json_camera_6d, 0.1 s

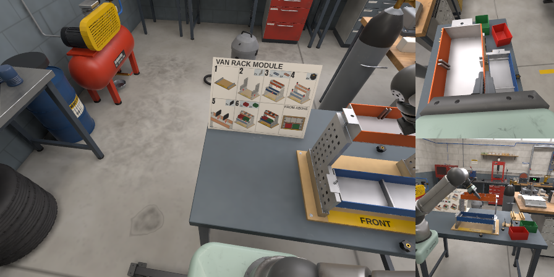R 572 7 521, 68 53 51, -14 77 -62, 3. Base. Camera 681, 0 -63 -78
{"arm": {"position": [0.572, 0.007, 0.521], "rotation": [0.719, -0.352, -0.599, -0.138, 0.772, -0.620], "gripper": 0.003}, "base": [0.000, 0.000, 0.000]}

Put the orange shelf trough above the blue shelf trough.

{"arm": {"position": [0.572, 0.016, 0.531], "rotation": [0.719, -0.350, -0.601, -0.137, 0.776, -0.616], "gripper": 0.000}, "base": [0.000, 0.000, 0.000]}
